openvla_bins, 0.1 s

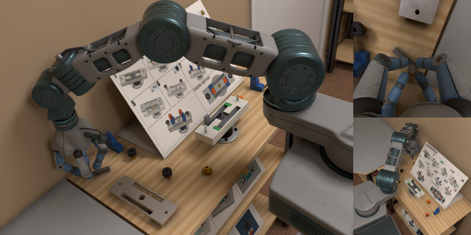R -239 134 968, 14 76 64, -93 32 -18, 27, tips 0 -24 158, 23 0 158, 0 23 157, -23 0 157. Base. Camera 722, -14 -76 -64

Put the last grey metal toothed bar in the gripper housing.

128 128 128 128 127 127 29 128 130 128 126 128 128 128 126 128 130 128 128 128 128 128
